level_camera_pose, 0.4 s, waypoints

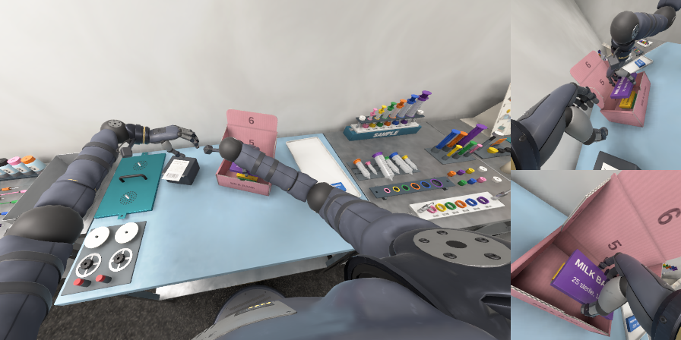R -26 541 487, 19 98 0, 25 -5 97, 54, tips 15 1 124, 15 93 126, 6 45 63, -10 43 56, -22 42 51. L -256 450 484, 43 89 14, -81 45 -37, 53, tips 15 -13 124, 21 -81 125, 4 -81 125, -12 -81 121, -28 -83 109. Base. Head -19 50. Camera 1507, 0 76 65, 100 0 0
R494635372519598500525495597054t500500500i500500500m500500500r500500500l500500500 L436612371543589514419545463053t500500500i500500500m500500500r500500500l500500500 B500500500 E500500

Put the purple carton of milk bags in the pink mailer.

R491636376516599496525500597039t501516500i500484501m500499501r500499500 L436613371543589514419545463052m500499500r500499500 E501500
